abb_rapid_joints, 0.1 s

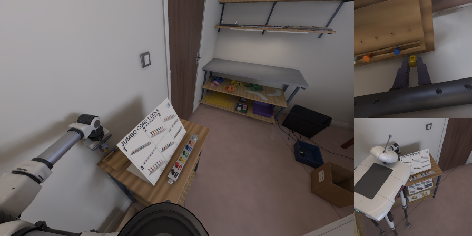R joints -77 90 96 97 100 81 111, 732 280 107, 12 13 -99, -74 68 0, 17. Torso joints 683. Base. Camera 251 -21 682, 72 -19 -66, -25 -97 0
MoveAbsJ [-76.5,90.3,95.6,96.6,99.5,80.7,111.2], vmax, fine, tool0;
g_MoveTo 16.6;
Set_torso [683.1];
Set_base [0.0,0.0,0.0];

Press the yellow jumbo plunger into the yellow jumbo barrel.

MoveAbsJ [-76.2,94.5,91.6,97.7,94.9,84.5,110.5], vmax, fine, tool0;
g_MoveTo 0.0;
Set_base [-0.1,-0.3,0.0];
